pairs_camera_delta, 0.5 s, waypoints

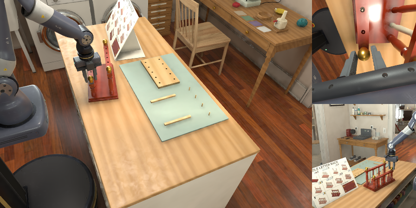R -309 -121 1166, -4 71 71, 89 -30 35, 33. Base. Camera 891, 4 -70 -71

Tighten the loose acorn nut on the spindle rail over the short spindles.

position x=+0 y=+1 z=+0 grip=-33 | base forward=+0 left=+0 turn_left=+0.0
